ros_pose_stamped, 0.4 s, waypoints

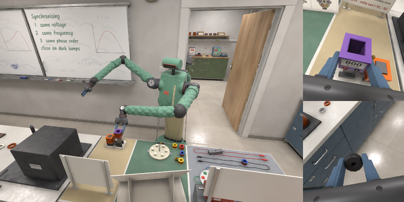R 583 -917 246, 65 -36 -67, -49 -87 0, 35. L 854 -228 139, 79 21 -57, 26 -97 0, 56. Base. Camera 1654 444 933, -81 -37 -45, -41 91 -1
right_pose: {position: {x: 0.5825, y: -0.9165, z: 0.2464}, orientation: {x: 0.883, y: -0.233, z: 0.394, w: 0.101}}
right_gripper: {position: 0.0349}
left_pose: {position: {x: 0.8545, y: -0.2277, z: 0.1387}, orientation: {x: -0.880, y: -0.118, z: -0.457, w: 0.059}}
left_gripper: {position: 0.0559}
base: {forward: 0.0000, left: 0.0000, turn_left: 0.000}

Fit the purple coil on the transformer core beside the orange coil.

right_pose: {position: {x: 0.5825, y: -0.9167, z: 0.2464}, orientation: {x: 0.883, y: -0.233, z: 0.394, w: 0.101}}
right_gripper: {position: 0.0000}
left_pose: {position: {x: 0.8527, y: -0.2268, z: 0.1308}, orientation: {x: -0.878, y: -0.119, z: -0.458, w: 0.065}}
left_gripper: {position: 0.0459}
